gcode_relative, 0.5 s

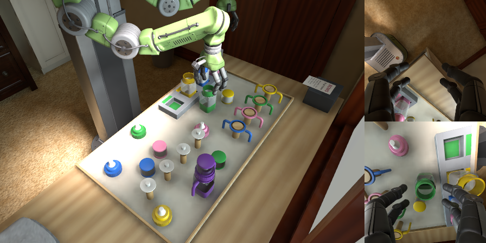R 463 65 133, 0 0 -100, -99 17 0, 72, tips 18 -44 146, 18 44 147, -18 44 147, -18 -44 146. L 263 484 141, 0 0 -100, 68 74 0, 66, tips 18 41 146, 18 -41 146, -18 -41 146, -18 41 146. Base. Camera 883 -626 760, -43 54 -72, 78 62 0

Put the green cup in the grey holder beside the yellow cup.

T1 G91 G1 X-0.4 Y-0.2 Z-43.2 A0.0 B0.1 C-0.5 S72.6
